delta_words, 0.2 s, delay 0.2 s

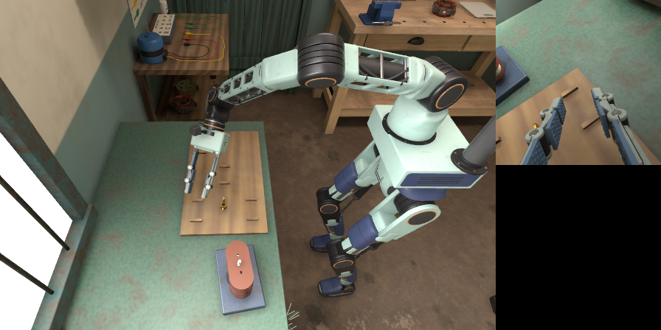R -126 729 526, -24 67 -70, -94 1 34, 41. Base. Camera 814, 3 76 65, 100 -3 0

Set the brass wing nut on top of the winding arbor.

R right 34 up 1 away 9 ccw 2 B500500500
